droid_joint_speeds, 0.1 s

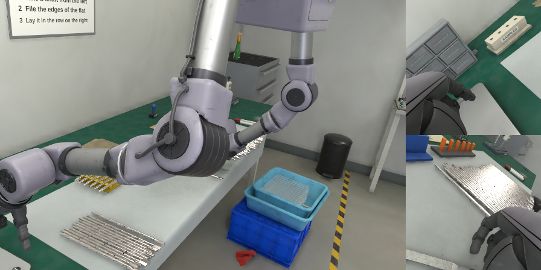R joints -17 2 62 -51 -41 112, 263 -366 21, 7 4 -100, 32 -95 -2, 10, tips 16 29 108, 22 64 109, 5 43 75, -11 40 66, -27 37 60. L joints -16 25 88 26 -35 -1, 369 431 129, 0 0 -100, -100 0 0, 72, tips 15 12 123, 26 -105 125, 5 -43 74, -11 -40 67, -27 -38 60. Torso joints 693. Base. Camera -239 760 646, 42 -82 -38, -86 -50 11

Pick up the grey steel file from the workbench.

[0.00, 0.00, 0.00, 0.00, 0.00, 0.00, 0.90, 0.000, 0.000, 0.000, 0.000, 0.000, 0.000, 0.000, 0.000, 0.000, 0.000, 0.000, 0.000, 0.000, 0.000, 0.000, 0.00, 0.00, 0.00, 0.00, 0.00, 0.00, 0.26, 0.000, 0.000, 0.000, 0.000, 0.000, 0.000, 0.000, 0.000, 0.000, 0.000, 0.000, 0.000, 0.000, 0.000, 0.000, 0.000, 0.000, 0.000, 0.00]
